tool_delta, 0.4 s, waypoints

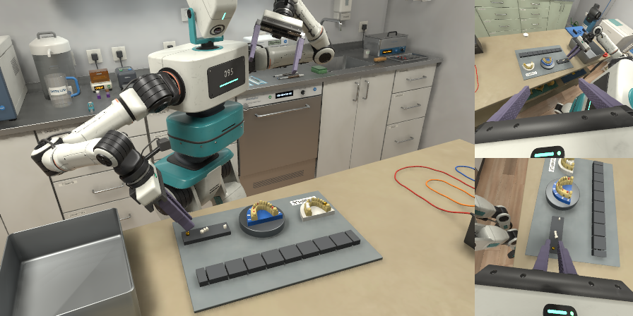R -144 533 692, 48 86 15, 30 0 -95, 19. L 102 247 1097, -23 68 -70, -95 -31 1, 128. Camera 594, -2 46 89, 100 4 0

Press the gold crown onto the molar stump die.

R497501507499499502500 L500500500
